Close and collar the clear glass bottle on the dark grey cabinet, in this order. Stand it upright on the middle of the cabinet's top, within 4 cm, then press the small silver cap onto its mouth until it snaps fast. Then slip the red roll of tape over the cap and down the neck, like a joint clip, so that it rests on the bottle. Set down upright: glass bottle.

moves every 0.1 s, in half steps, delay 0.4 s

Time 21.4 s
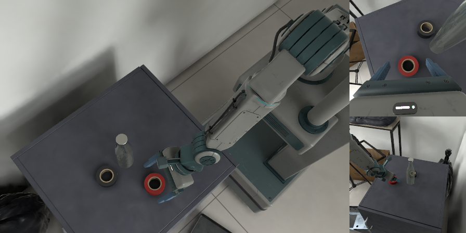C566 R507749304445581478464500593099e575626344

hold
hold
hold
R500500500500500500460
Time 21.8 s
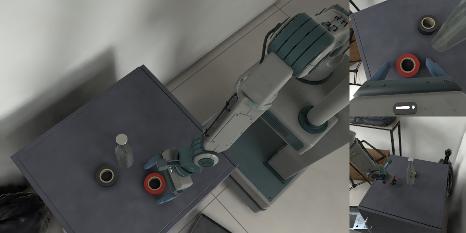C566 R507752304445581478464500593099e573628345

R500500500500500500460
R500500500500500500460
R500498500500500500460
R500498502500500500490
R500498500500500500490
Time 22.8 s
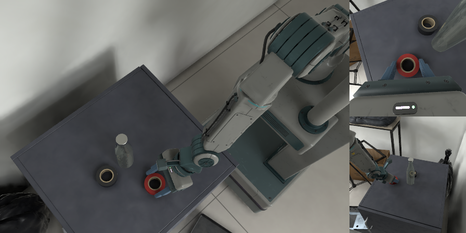C566 R507751303445581478463500593060e573628345

R491388506500488500500
R487388509500486500500
R484390511500484500500
R480390514500484500500
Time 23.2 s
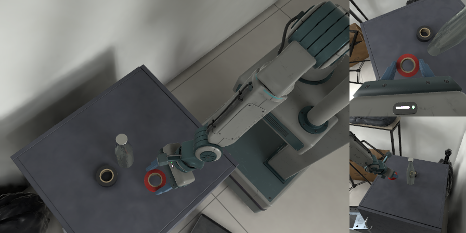C566 R507735304446581477461500592060e584617346

R472394522500484500500
R459410532500482500500
R442430546500480500500
R431458556500480500500
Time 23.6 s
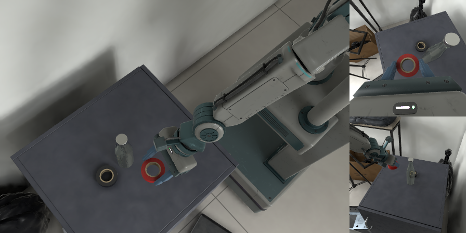C566 R504712306449581471451500587060e596608349

R429484556500482500500
R444504545500488500500
R465516529500492500500
R486516513500494500500
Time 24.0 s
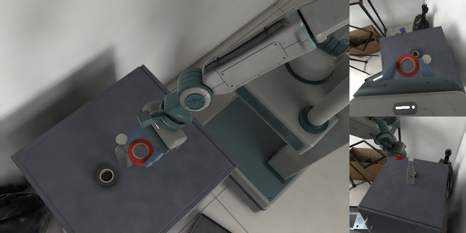C566 R493697315453581465440500580060e593604359

hold
hold
R500500500
hold
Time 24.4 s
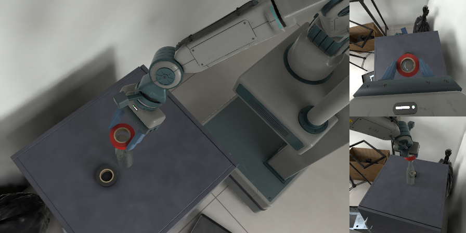C566 R485699322456581462434500575060e585607363

R498504500
R500514500
R500522500
R500524500
R502530500
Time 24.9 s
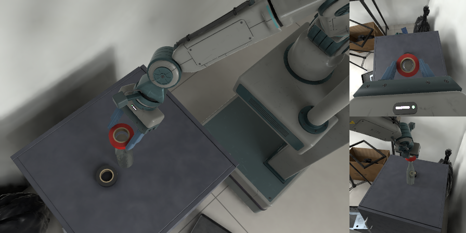C566 R485699322456581461434500575060e584607363

R502542500
R500550502
R500548500
R500538500
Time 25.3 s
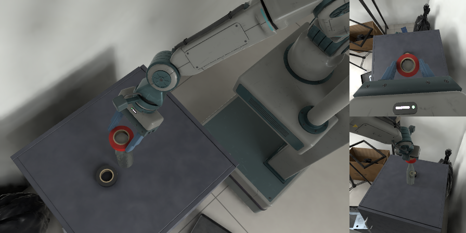C566 R485704322456581461434500575060e582608363

R502528500
R502516500
R500508502
hold
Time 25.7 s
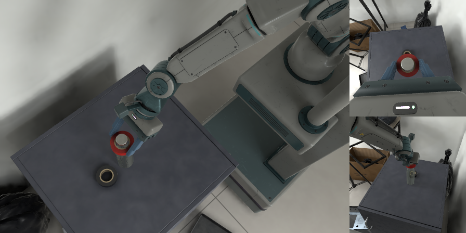C566 R485714322456581462434500575060e576612364

hold
R502502500
R502502500500500500535
hold
